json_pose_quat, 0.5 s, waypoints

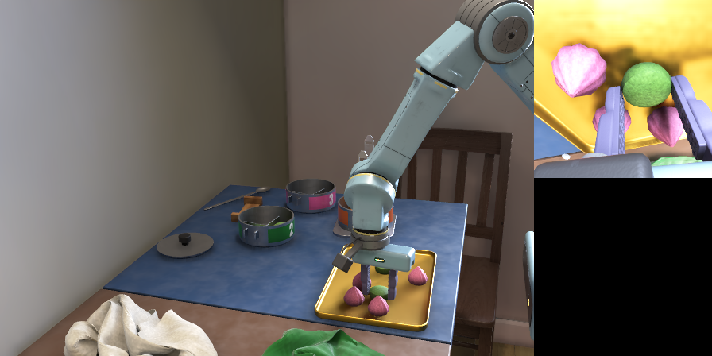R 464 238 22, 0 3 -100, -99 13 0, 37. Camera 290 1201 566, 34 -89 -32, -94 -34 -4
{"arm": {"position": [0.464, 0.238, 0.022], "rotation": [0.012, -0.661, 0.750, 0.012], "gripper": 0.037}}

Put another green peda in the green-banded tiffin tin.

{"arm": {"position": [0.483, 0.226, 0.059], "rotation": [0.011, -0.686, 0.728, 0.008]}}
